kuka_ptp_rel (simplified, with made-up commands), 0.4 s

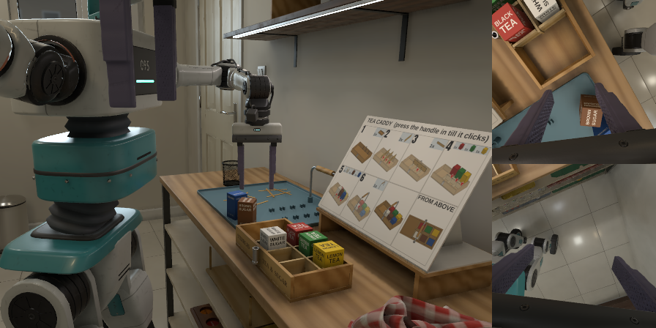R joints 165 75 -125 117 124 -115 45, 288 -359 417, 0 0 -100, 0 -100 0, 128. L joints 91 55 -98 124 87 -83 -15, 369 208 156, 1 -1 -100, -100 -9 -1, 68. Torso joints 402. Base. Camera 454 -798 432, -11 97 -21, 99 11 1

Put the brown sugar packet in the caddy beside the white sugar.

L: PTP_REL {A1 -3.39, A2 15.76, A3 -2.22, A4 4.80, A5 -4.76, A6 2.77, A7 -21.04}
